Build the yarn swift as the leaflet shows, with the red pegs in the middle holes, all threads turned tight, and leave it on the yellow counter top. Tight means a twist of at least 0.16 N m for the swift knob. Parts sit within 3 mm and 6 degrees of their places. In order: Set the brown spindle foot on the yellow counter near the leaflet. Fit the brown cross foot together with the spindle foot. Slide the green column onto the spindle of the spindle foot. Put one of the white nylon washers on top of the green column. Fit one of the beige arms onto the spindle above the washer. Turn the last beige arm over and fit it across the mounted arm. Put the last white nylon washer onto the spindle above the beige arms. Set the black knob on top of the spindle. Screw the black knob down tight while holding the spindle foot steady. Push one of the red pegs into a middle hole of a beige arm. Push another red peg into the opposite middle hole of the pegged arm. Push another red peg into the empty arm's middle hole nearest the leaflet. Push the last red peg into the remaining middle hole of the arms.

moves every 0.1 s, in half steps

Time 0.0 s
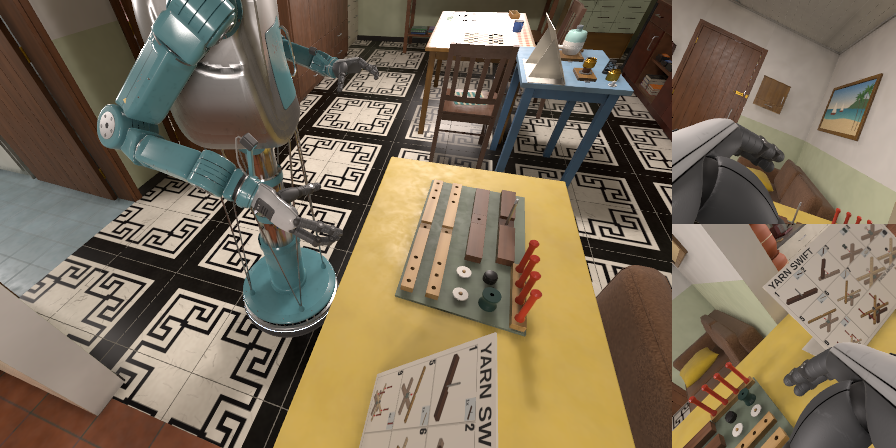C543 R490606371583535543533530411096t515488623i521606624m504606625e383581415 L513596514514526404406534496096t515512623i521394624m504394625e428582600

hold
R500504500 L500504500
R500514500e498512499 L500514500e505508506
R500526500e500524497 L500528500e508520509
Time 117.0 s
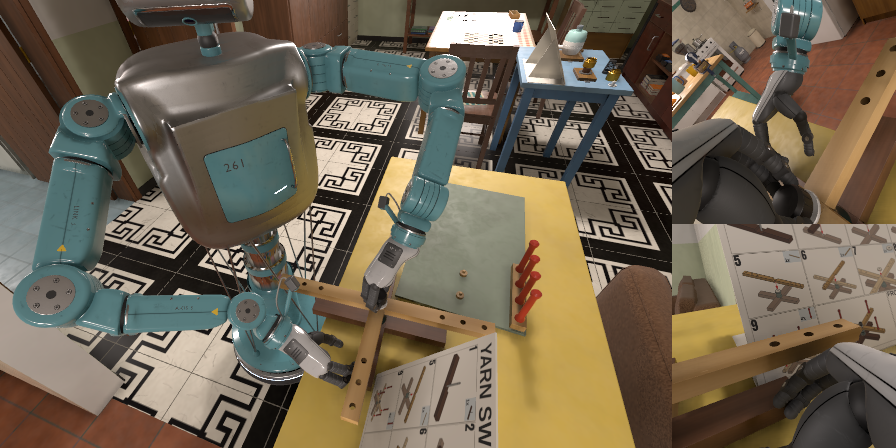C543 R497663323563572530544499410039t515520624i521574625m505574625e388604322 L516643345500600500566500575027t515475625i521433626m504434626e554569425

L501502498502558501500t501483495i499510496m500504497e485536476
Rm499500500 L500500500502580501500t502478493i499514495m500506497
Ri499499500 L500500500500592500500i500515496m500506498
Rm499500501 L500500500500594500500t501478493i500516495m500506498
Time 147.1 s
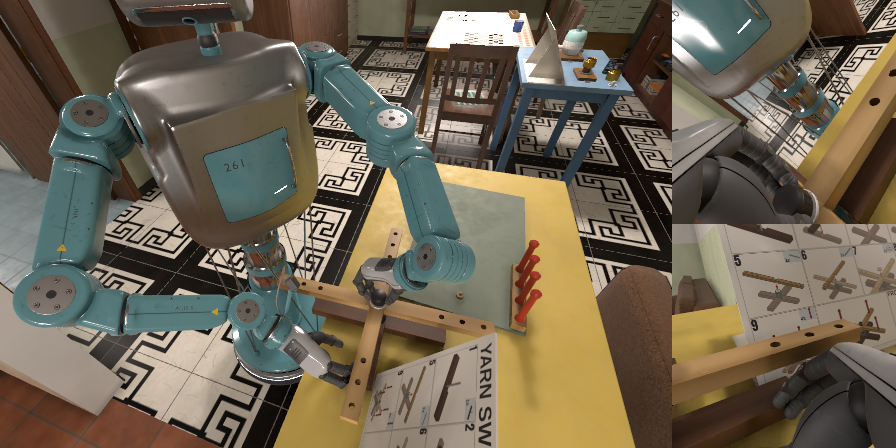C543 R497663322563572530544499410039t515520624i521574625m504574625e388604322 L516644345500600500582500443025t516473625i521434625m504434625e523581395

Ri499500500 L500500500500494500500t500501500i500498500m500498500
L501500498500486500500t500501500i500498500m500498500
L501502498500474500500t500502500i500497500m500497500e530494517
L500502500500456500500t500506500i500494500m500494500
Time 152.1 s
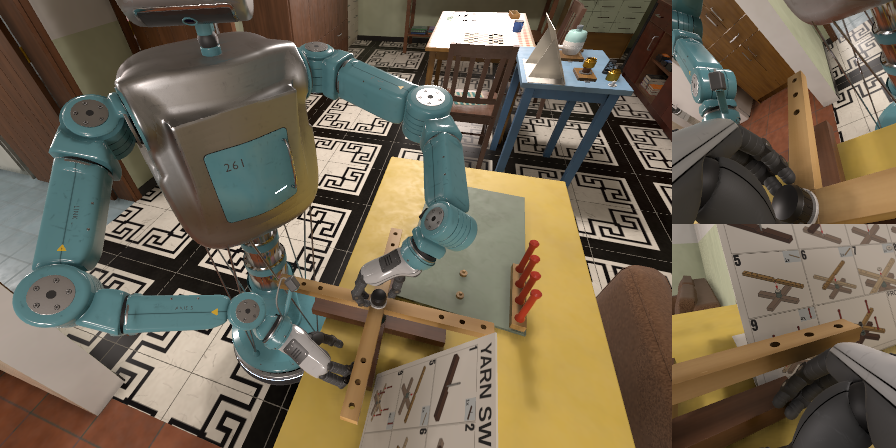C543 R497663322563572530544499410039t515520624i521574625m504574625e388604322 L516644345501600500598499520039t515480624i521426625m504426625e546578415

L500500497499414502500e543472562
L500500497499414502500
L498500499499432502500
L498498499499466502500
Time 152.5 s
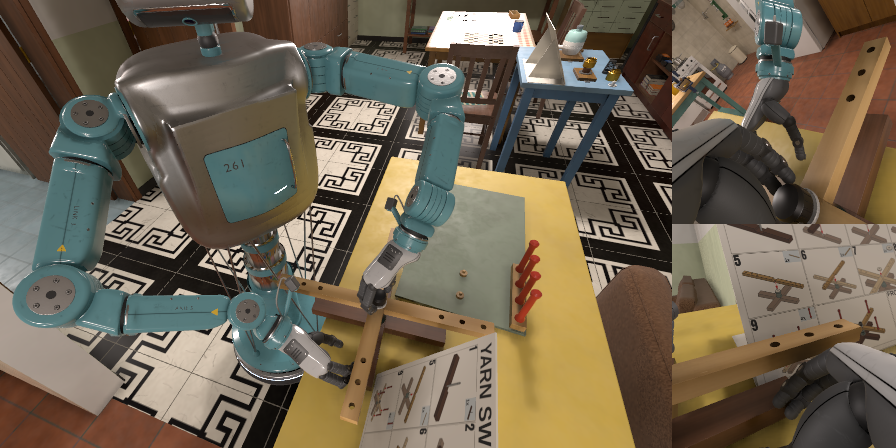C543 R497663322563572530544499410039t515520624i521574625m504574625e388604322 L516644345500600500571500571039t515480624i521426625m504426625e553572425

L500500500
hold
hold
Lt500496500i500502500m501503500
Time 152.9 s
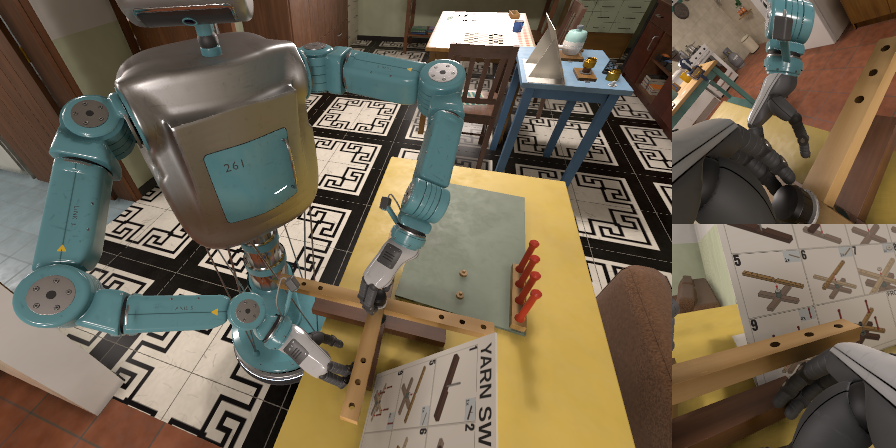C543 R497663322563572530544499410039t515520624i521574625m504574625e388604322 L516644345500600500568500574039t515480624i521426625m504426625e553571425

Ri499500501 L501500498500502500500t500494500i500508500m501505500
L501500498500504500500i500510500m500505500
L500502500500508500500t500495500i500504500m500505500
L500502500500520500500t500496500i500501500m500505500
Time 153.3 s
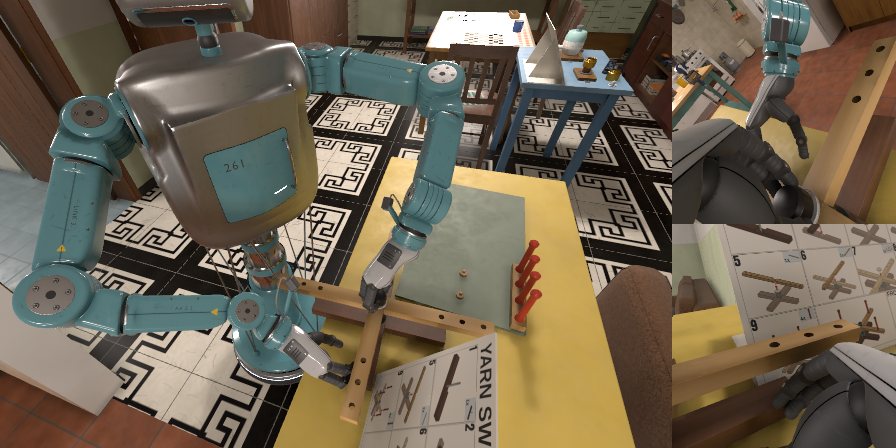C543 R497663322563572530544499410038t515520624i521574626m504574625e388604322 L516644345500600500571500570027t515475625i521433625m504432625e553572425

L501502498502534501500t500497499i499503499m500501499
L501502498502556501500t501488497i499511498m500503499e480526470
L503502500500576500500t501483495i499513496m500504498
Ri498500500 L503500500500586500500t501483495i500514496
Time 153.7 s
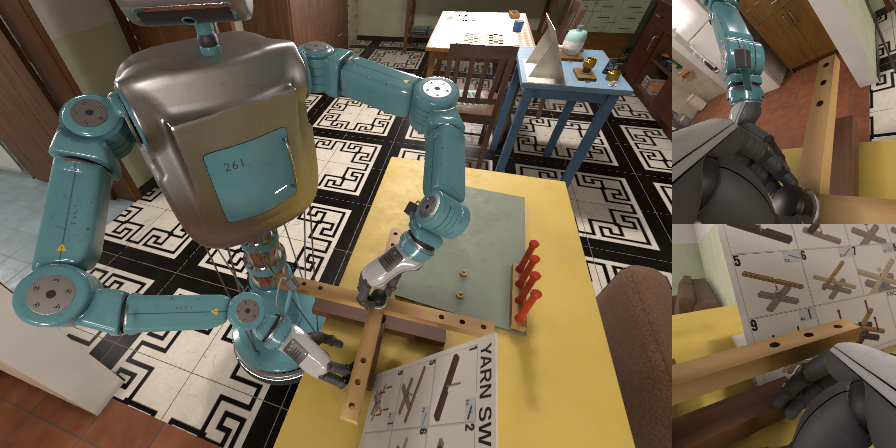C543 R497663322563572530544499410038t515520624i521574626m504574625e388604322 L516644345500600500594500533024t516473624i521434625m504434625e549577419

L502500501500586500500t501481494i500515495m500505498
Ri498500499 L500500500500586500500t501480494i499516495e436506425
L501500498498586499500t501479493
L501500498500586497500t501480494
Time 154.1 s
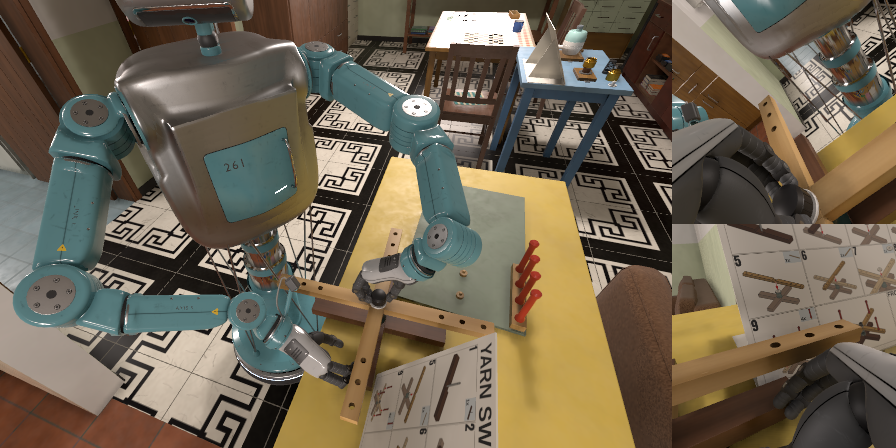C543 R497663323563572530544499410039t515520624i521574625m504574625e388604322 L516644345499600499596501471023t515472624i521434625m504434624e536580404

Ri499500500 L501500498501582498500
L501500498501552498500t501481494i500515495
L501500498501520498500t501482494
hold
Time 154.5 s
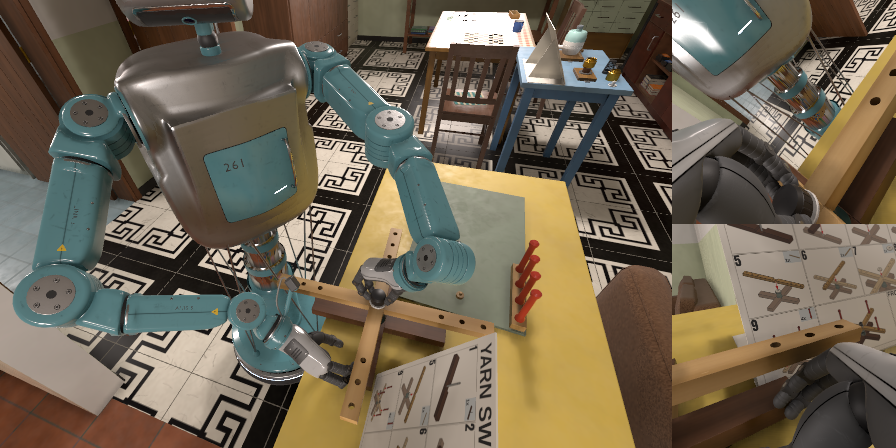C543 R497663323563572530544499410039t515520624i521574625m504574625e389604322 L516644345499600500582501443023t515473624i521434625m504434624e523581394

Lt501483495i499514496m501504499
hold
Lt500491498i500507498m500502499
Ri500500501 L500500500498498499500t499500500i501500500m499500500
L500500500500496500500t500501500i500499500m499499500
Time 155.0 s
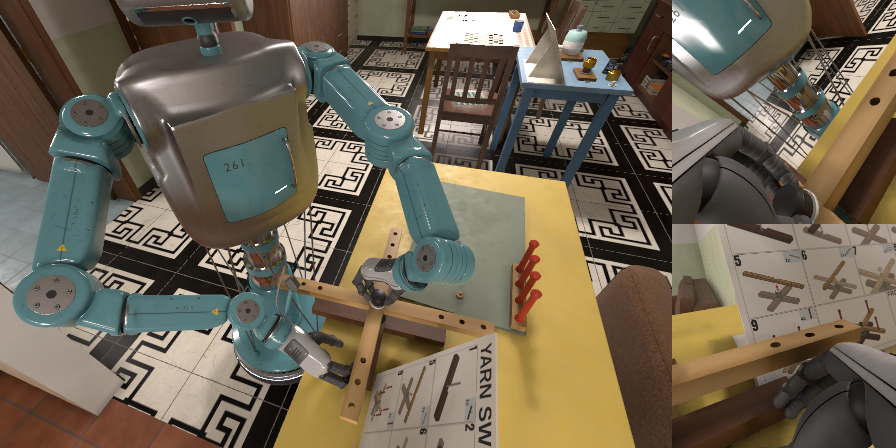C543 R497663322563572530544499410039t515520624i521574625m504574625e388604322 L516644345500600500582500443025t515474624i522434625m504434625e523581395

L503500500500494500500t500501500i500498500m500498500
Ri499500500 L501500498500486500500t500501500i500498500m500498500
L501500498500474500500t500502500i500497500m500497500
L502502501500456500500t500505500i500495500m500495500e556494539
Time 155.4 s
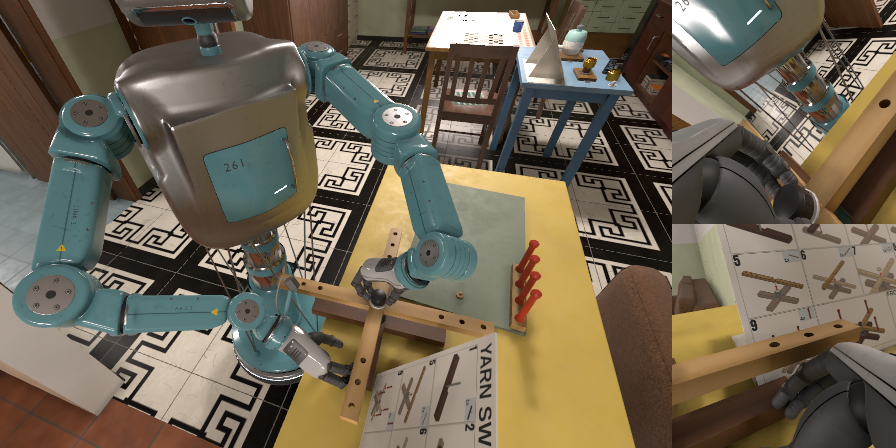C543 R497663322563572530544499410038t515520624i522574626m504574625e388604322 L516644345500600500588500453029t515476624i522431625m504432625e527581397

L500502500500434500500m500495500
L500500500500420500500
L500498500499414502500i499499500e577490578
L500500500499412502500
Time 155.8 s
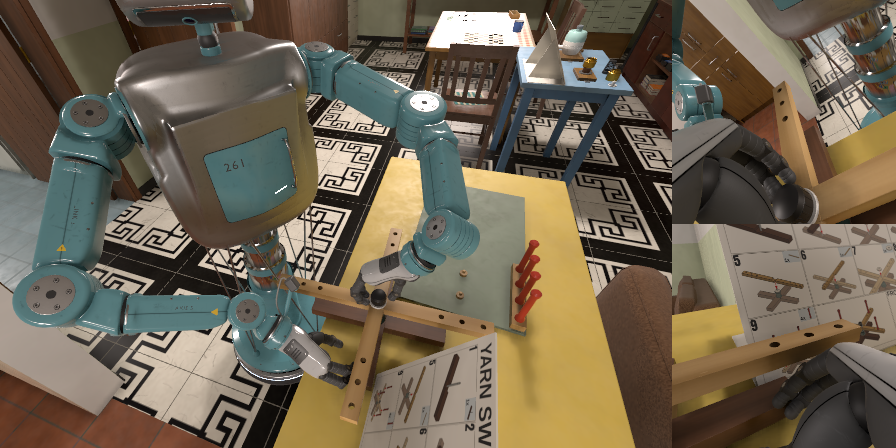C543 R497663322563572530544499410038t515520624i521574625m504574625e388604322 L516644345501600500600499504038t515480624i522427625m504427625e543579410

Ri498500500 L500500500499412502500
L500500500499414502500e543474562
L501500498499414502500
L498500499499432502500
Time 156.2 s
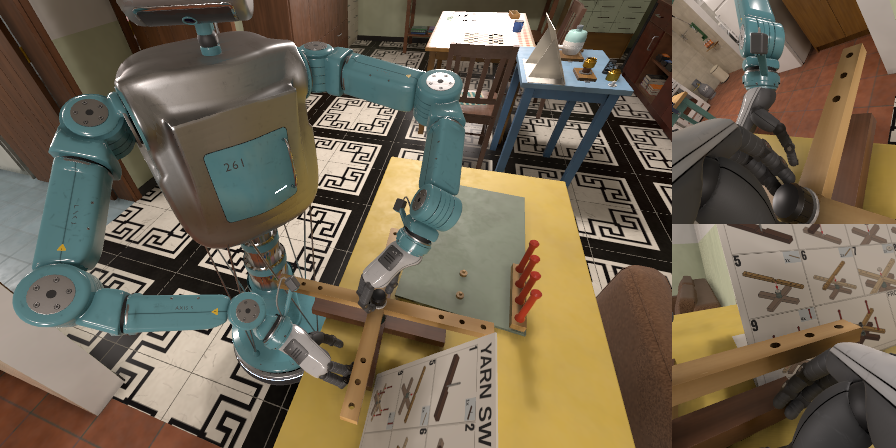C543 R497663322563572530544499410039t515520624i521574625m504574625e388604322 L516644345501600500578499563038t515480624i521427625m504427625e552573424

L498500499499466502500
Ri499500500
hold
hold
Lt500495500i500505500m501505500
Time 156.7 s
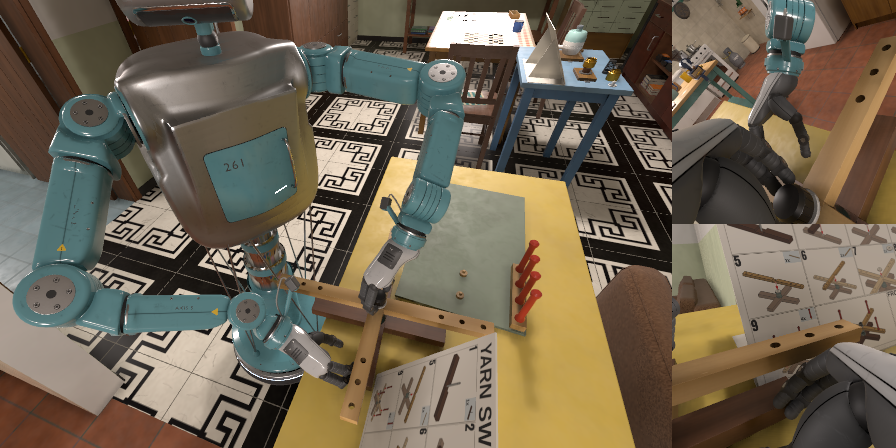C543 R497663322563572530544499410039t515520624i521574625m504574625e388604322 L516644345500600500567500574038t515480624i521427625m504427625e553571425

L498500499500502500500m501510500
L498500499500506500500i500505500m500504500
L500502500500510500500t500496500i500505500m500504500
L502502501500520500500i500505500m500499500
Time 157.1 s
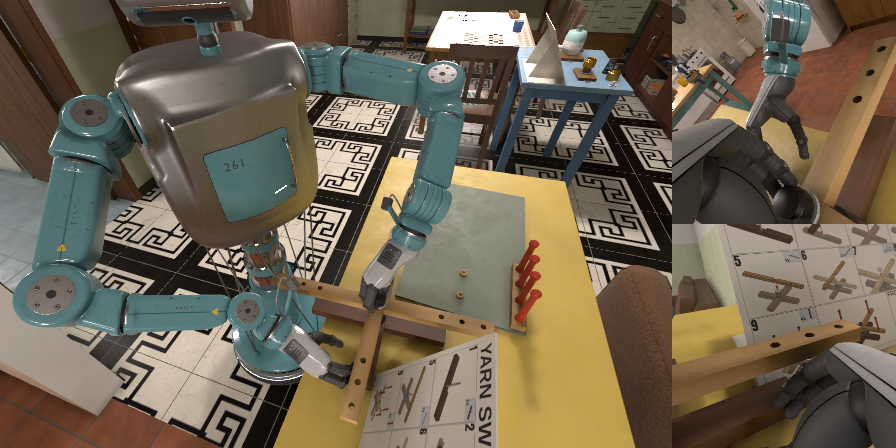C543 R497663322563572530544499410039t515520624i521574625m504574625e388604322 L516644345500600500570500571028t515475624i521432626m504433625e553572425

L500500500500534500500t500499500i500501500
L500502500503556500500t501492498i500507498m500502499e481526468
L503502500500574500500t501484495i500511496m500505498
L502500497500584500500t501482495i500513496m500507498
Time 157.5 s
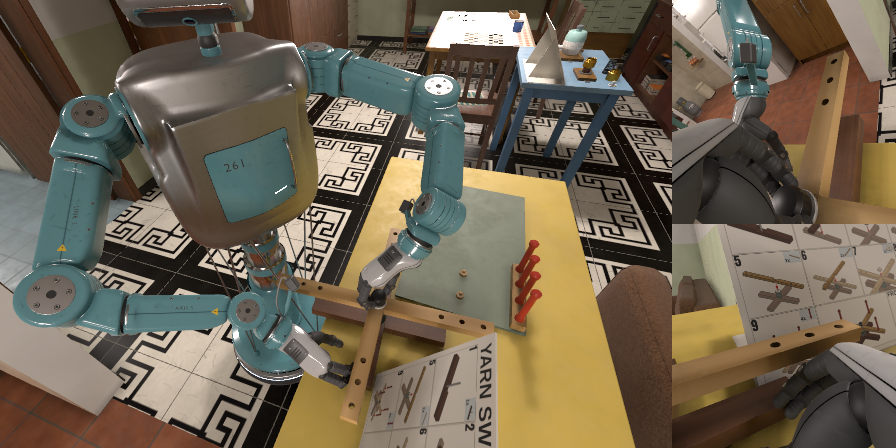C543 R497663323563572530544499410039t515520624i521574625m504574625e388605322 L516644346500600500592500540023t516473624i521435625m504434625e550577419

Ri499500500 L501500498500586500500t500481494i499513496e445514426
L501500498500586500500t500479493i499515495m500507498
L501500498500586500500
Ri500500501 L500500497501588498500t500478493m501508497
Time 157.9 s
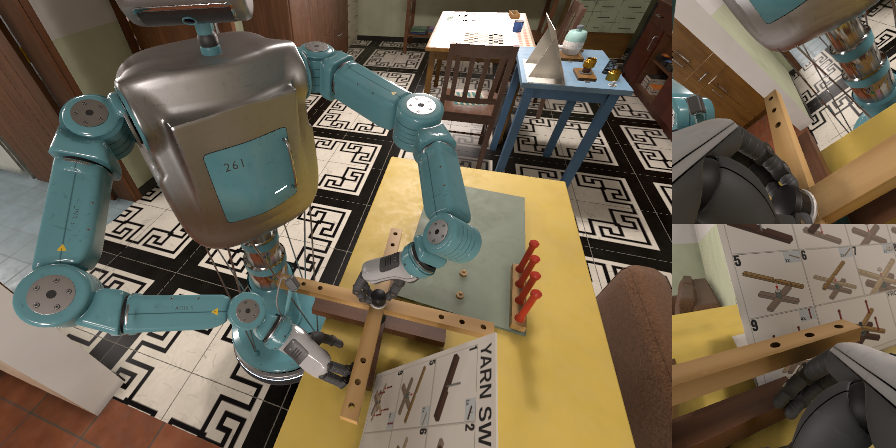C543 R497663322563572530544499410039t515520624i521574625m504574625e388604322 L516644346499600500598501479022t516472624i521435625m504434625e537580405

L500500497500582497500t500479493
L500500497501552498500t500480494i499514496m501507498
Ri499501500 L500500497501520498500
Lt499482494i499513496
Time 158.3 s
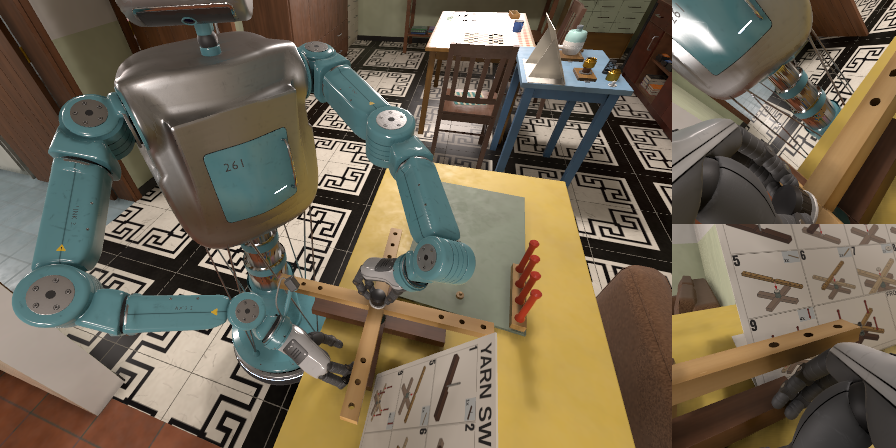C543 R497663322563572530544499410038t515520624i522573626m504574625e388604322 L516644346499600500582501443022t516472624i521435625m505434625e523581395

Lt499483495i500512496m500506498
Lt499484496i500511497
Ri499501500 Lt499492498i500506498m500503499
L501500498t500499500i499500500m501500500
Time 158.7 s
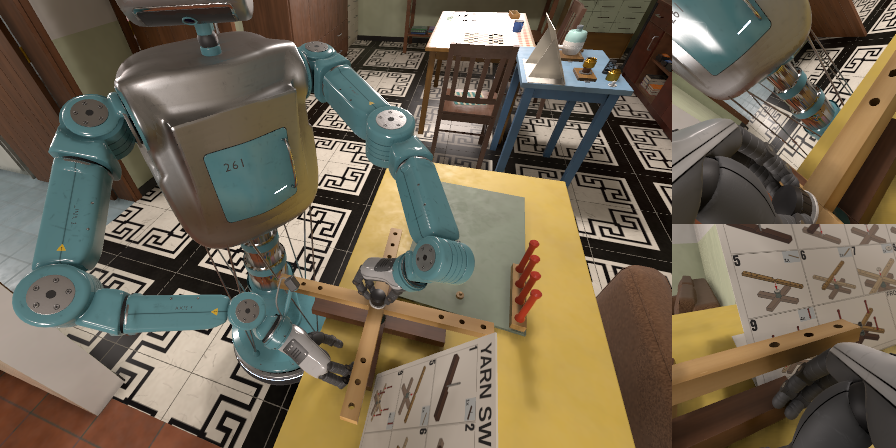C543 R497663322563572530544499410038t515520624i521574626m504574625e388604322 L516644346500600500582501443023t516473624i522436625m504434625e523581394

L501500498500496500500t500501500i499499500m500499500
L501500498500494500500t500501500i499498500m500498500
L501500498500486500500t500501500i500498500m500498500
Ri499500500 L501500498500474500500t500502500i500497500m500497500e535492524
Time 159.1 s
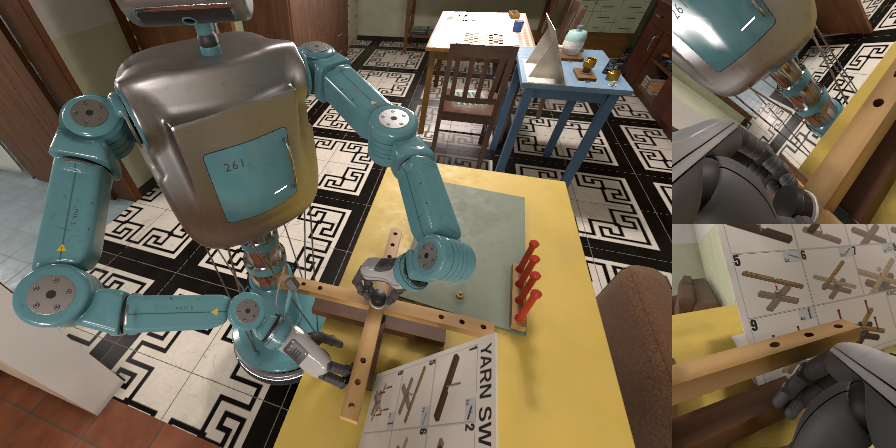C543 R497663322563572530544499410039t515520624i521574625m504574625e388604322 L516644345500600500585500447027t516475624i521433625m505432625e525581396

L500502500500454500500t499506500i500493500m500494500
L500502500500432500500t499506500
L500500500500418500500t499504500
L500498500500414500500i500499500e574490578
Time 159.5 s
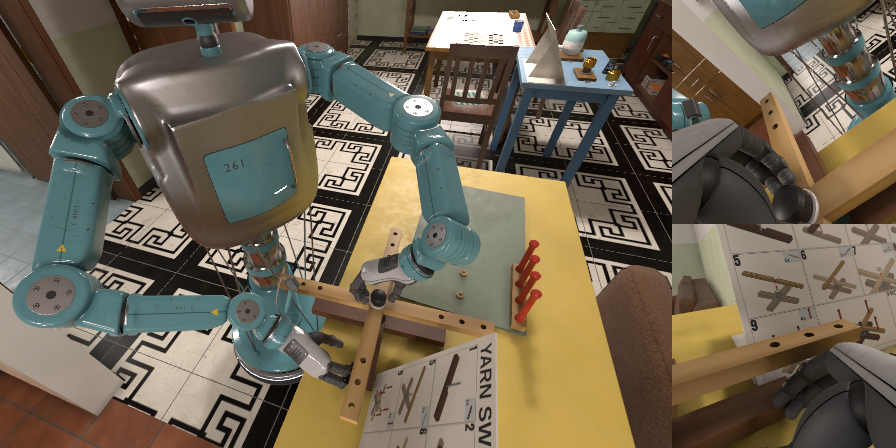C543 R497663322563572530544499410039t515520624i521574625m504574625e388604322 L516644345500600500599500489039t515480624i521426625m505427625e539580407

L500500500500414500500
L501500498499414502500e554480571
Ri498500500 L501500498499414502500
L501500498498414499500
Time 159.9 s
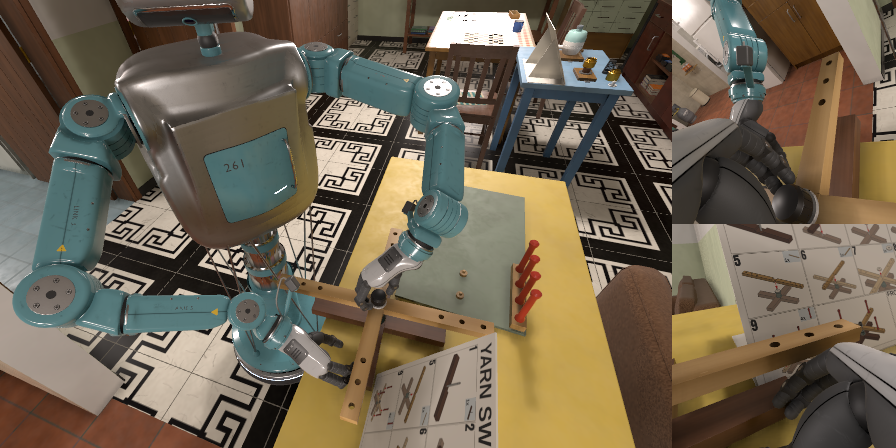C543 R497663322563572530544499410039t515520624i521574625m504574625e388604322 L516644345500600501587499550039t515481624i521426625m505426625e551576421

L498500499499432502500
L498498499498466503500e507474510
Ri499500500
hold
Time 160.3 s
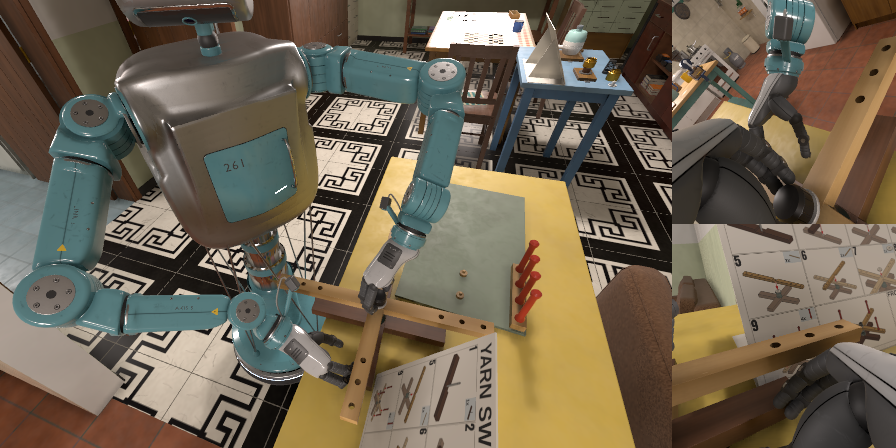C543 R497663322563572530544499410039t515520624i521574625m504574625e388604322 L516644345500600499567500574039t515481624i521426625m505426625e553570425

hold
L500502500t500497500i500503500m499503500
L498502499500502500500t500491500i500505500m499505500
L500502500500504500500t500493500i500505500
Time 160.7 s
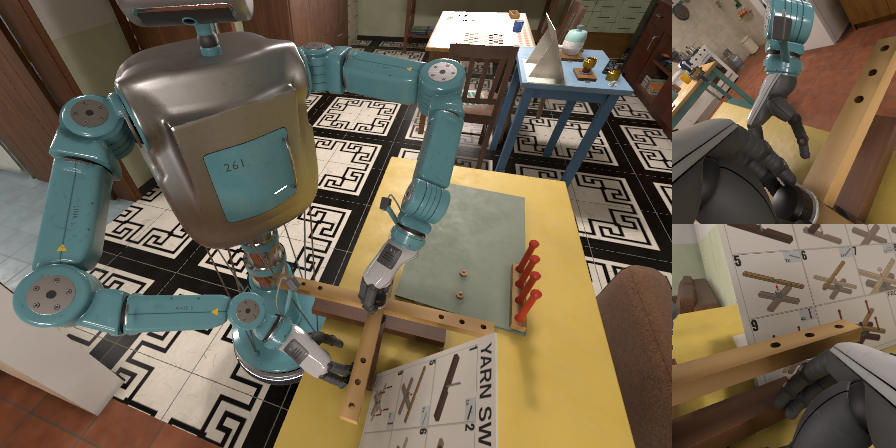C543 R497663322563572530544499410039t515520624i521574625m504574625e388604322 L515644345500600499568500573031t515476624i521430625m504430625e553570425

L500500500500508500500i500505500m500505500
L501500498500520500500t500502500i500505500m500505500
L501502498501536498500t500499500i500501500m501500500
Ri500499500 L501502498501556498500t500489497i500506498m500501499
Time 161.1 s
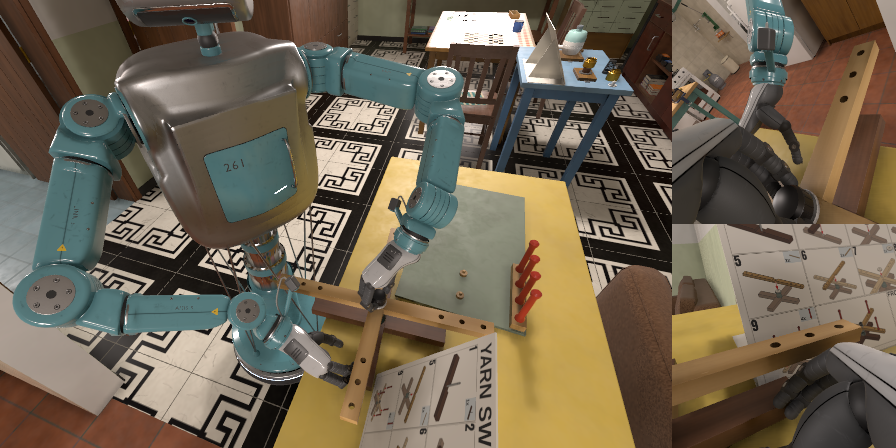C543 R497663323563572530544499410039t515520624i521574625m504574625e388604322 L516644345501600500581500558027t516476625i521433626m504433625e552574424

L502502501502574501500t501479494i500511496m500504498
L502500501502584501500t502475492i499516495m500507498e457524438
L500500500500588500500m500507498
Ri499500501 L500500500500588500500i499518494m501507497
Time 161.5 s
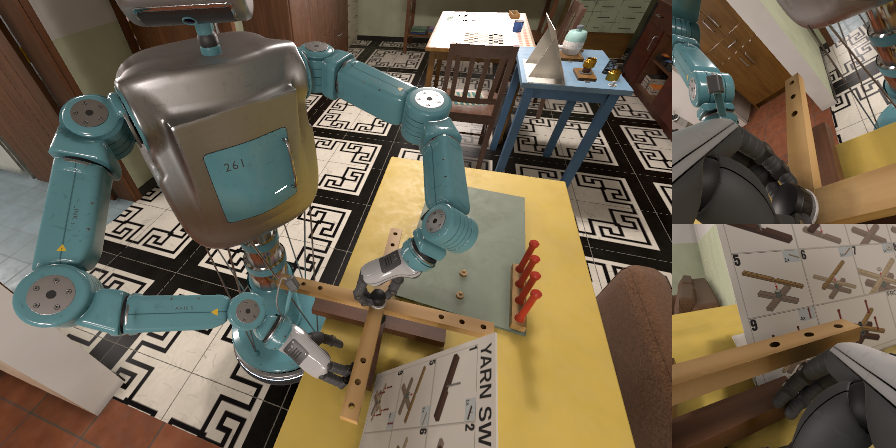C543 R497663322563572530544499410038t515520624i522574625m504574625e388604322 L516644345500600500600500502023t515472624i520433625m504434625e544579412

L500500500500586500500
L501500498501586498500t502478493i500517495m501506498
L501500498500582497500t502479493i500515495
Ri499501500 L500500500500552497500t502480494
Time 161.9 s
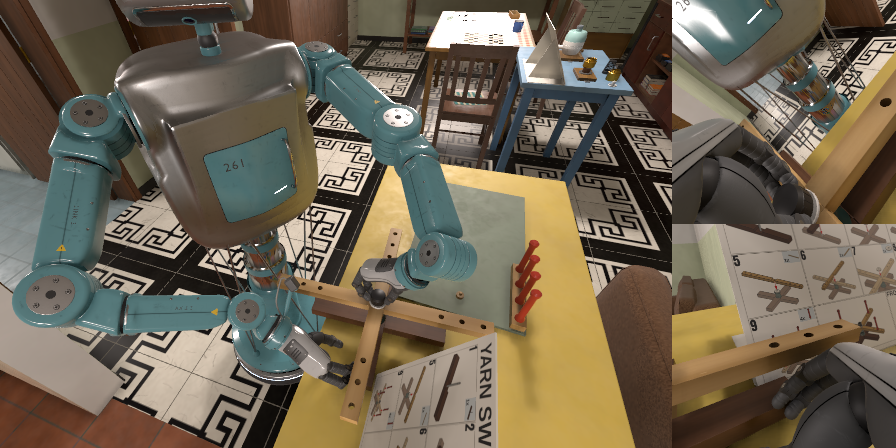C543 R497663322563572530544499410038t515520624i521573626m504574625e388604322 L516644345499600500584500446023t516472624i521434625m504435625e526581397

L502500501501520498500t501481494i499514496m500505498
Lt501482494i499513496m500504498
Lt501482495
Lt501483495i500512496
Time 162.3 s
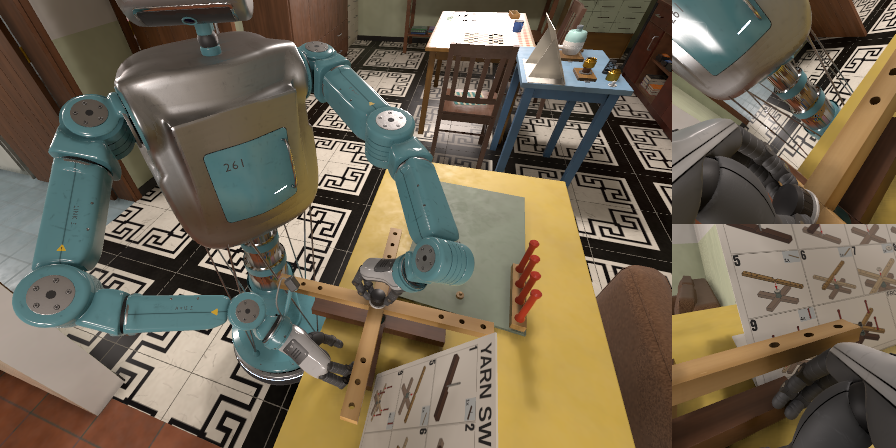C543 R497663322563572530544499410038t515520624i521573626m504574625e388604322 L516644345499600500582501443023t516473624i521434625m504435624e523581394

Lt500491498i500506498m500502499
Ri498501500 L503500500498498499500t500499500i499500500m500500501
L503500500498496499500t500501500i500499500m500499500
Ri498501500 L503500500500494500500t500501500i500498500m500498500
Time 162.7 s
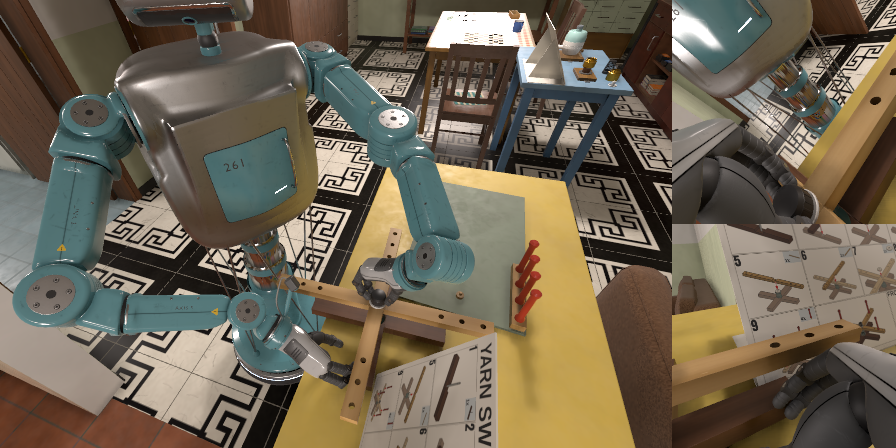C543 R497663323563572530544499410039t515520624i521574625m504574625e388604322 L516644345500600500583500444027t515475624i521432625m504434625e524581395

Ri499501500 L501500498501486498500t500501500i500498500m500498500
L500502500501474498500t500502500i500497500m500497500e533492520
L502500501500454500500t500506500i500495500m500494500
Ri499501500 L502500501500432500500t500506500
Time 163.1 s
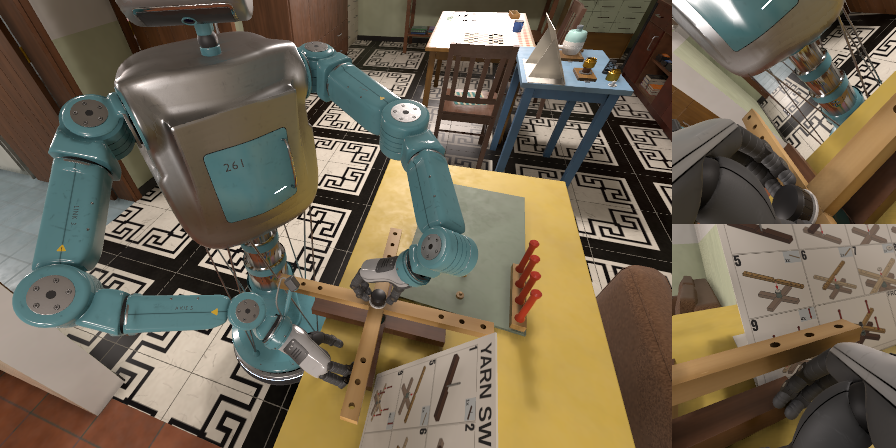C543 R497663323563572530544499410039t515520624i521574625m504574625e388604322 L516644345501600500594499467035t515478624i521428625m504429625e531580399

L500500500499420502500
L500500500499414502500t500501500e575492576
L500500497499412502500
L500500497499414502500
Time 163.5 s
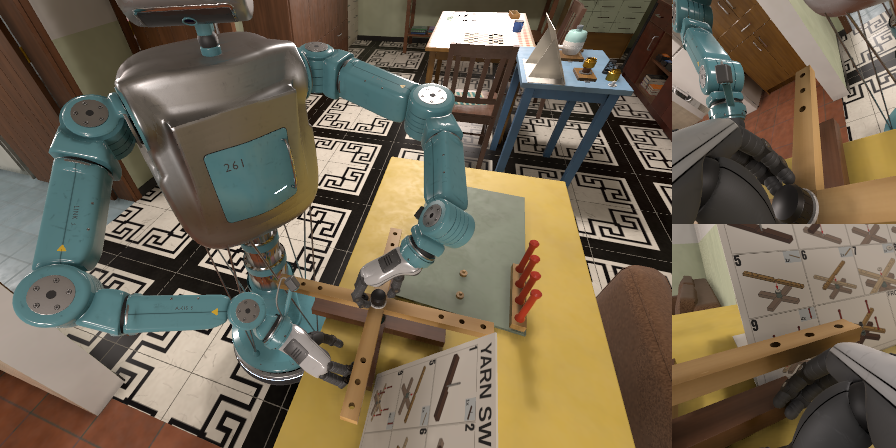C543 R497663323563572530544499410039t515520624i521574625m504574625e388604322 L516644345500600500596499528039t515481624i521427625m504427625e546579415

L500500500499414502500e543472562
Ri499500500 L500500500500414500500
L498498499499432502500
L498500499499466502500
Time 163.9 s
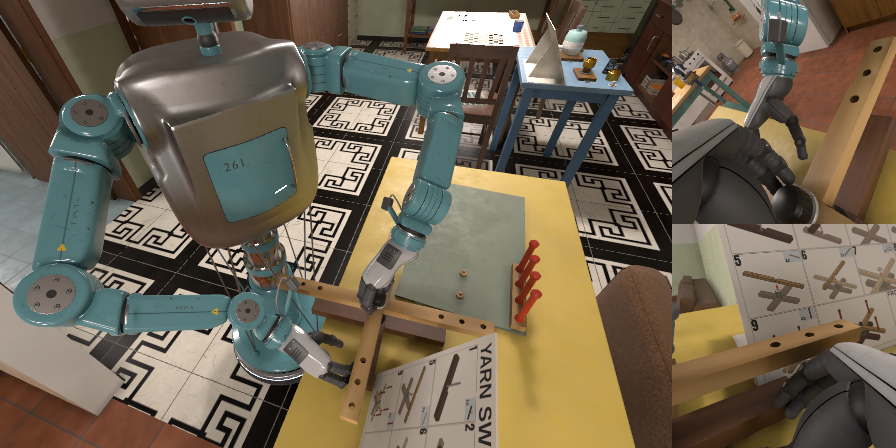C543 R497663323563572530544499410039t515520624i521574625m504574625e388604322 L515644345500600500568500573039t515481624i521427625m504427625e553572425

hold
hold
hold
Lt500495500i500505500m500505500
L501500498500502500500i500510500m500509500
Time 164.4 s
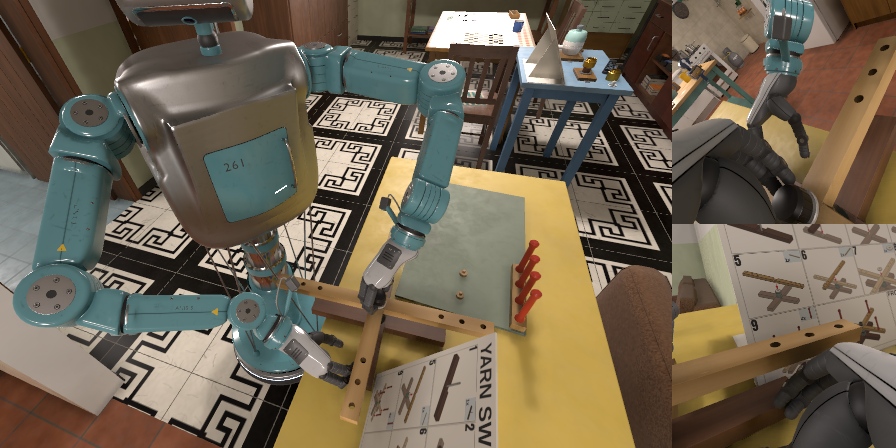C543 R497663323563572530544499410039t515520624i521574625m504574625e388604322 L516644345500600500568500574034t515479624i521429625m504429625e553571425

Ri499500501 L500500497500504500500t500495500i500504500m500504500
L500500497500508500500t500496500i500505500m500504500
L502502501500520500500t500496500i500499500m500503500
Ri499500500 L502502501500536500500t500496499i500503499m500501500
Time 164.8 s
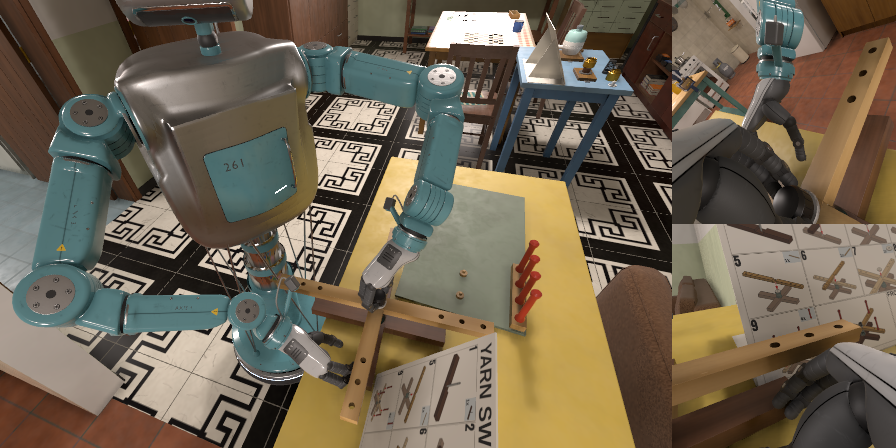C543 R497663322563572530544499410039t515520624i521574626m504574625e388604322 L516644345500600500575500566026t515475625i521432626m504434625e553573425

L503502500500556500500t501488497i500509498m500503499e483526472
L501500498500574500500t501481494i500514496m500506497
L501500498500584500500t501480494i499515496m501507497
L501500498500588500500t500480493i499514495m501507497
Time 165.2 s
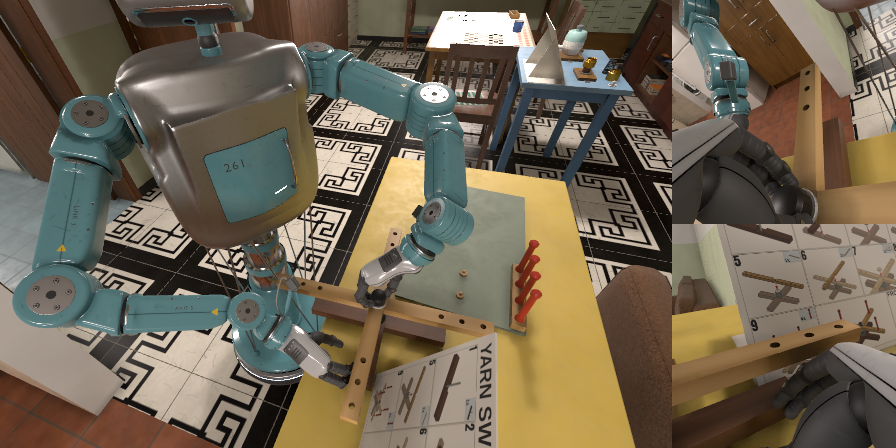C543 R497663322563572530544499410038t515520624i521574626m504574625e388604322 L516644346500600500598500518022t517472624i521435625m504434625e547579416

L501500498500588500500t500479493i499515495m501508497e433508420
L501500498501586498500
L501500498501586498500t500480494
L501500498501580498500
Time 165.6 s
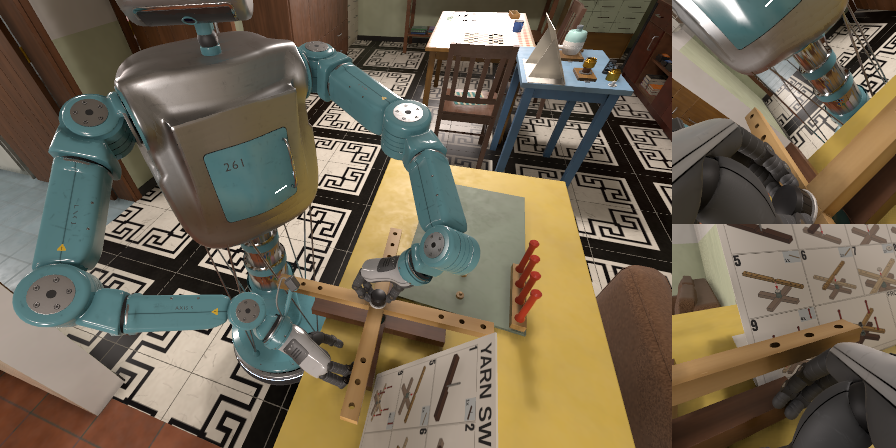C543 R497663322563572530544499410038t515520624i521574625m504574625e388604322 L516644346499600500590501457022t516472624i521435625m504435625e532581400

L500500497501552498500t500481494i499513496m500507498
Lt499482495i499512496
L501500498500504497500t499483495
Li500512497
